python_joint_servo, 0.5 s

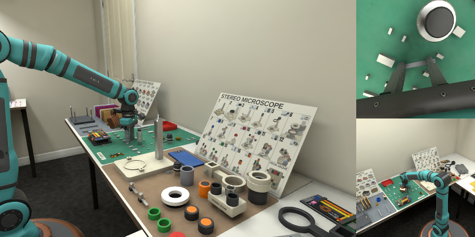R joints 34 -1 119 0 62 -123, 511 -299 792, 0 1 -100, -100 1 0, 41. Base. Camera -507 -795 1182, 94 22 -24, 23 -97 0
arm.servo_j([0.589, -0.018, 2.079, 0.009, 1.081, -2.151])
arm.gripper.move(0.041)
base.move(0.000, 0.000, 0.000)

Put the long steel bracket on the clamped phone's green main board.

arm.servo_j([0.591, -0.012, 2.095, 0.002, 1.067, -2.071])
arm.gripper.move(0.042)
base.move(0.000, 0.000, 0.001)
